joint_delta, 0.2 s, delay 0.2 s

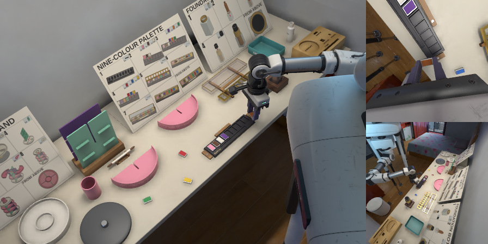R joints 27 89 -86 121 -87 90 -20, 576 244 841, -3 7 -100, 91 42 0, 29. Torso joints 561. Base. Camera -369 347 1909, 65 11 -75, 4 -99 -11

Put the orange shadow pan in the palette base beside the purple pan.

R382495485465492489414492 B500500500
